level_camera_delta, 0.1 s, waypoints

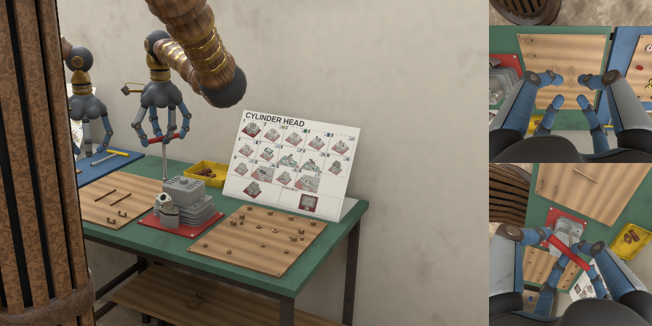R -246 563 1653, 0 100 0, 79 0 62, 103, tips 0 -61 178, 15 -1 178, 0 61 178, -13 0 178. L -494 618 1709, 0 100 0, -96 0 -28, 46, tips 0 33 179, 33 0 179, 0 -33 179, -33 0 179. Base. Camera 807, 0 36 93, 100 0 0

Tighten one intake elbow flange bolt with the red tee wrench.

R500481501500451500485t499530491i465501474m500458485r536500473 L500500501500501500501t500500500i501500500m500500500r500500500 B499500500
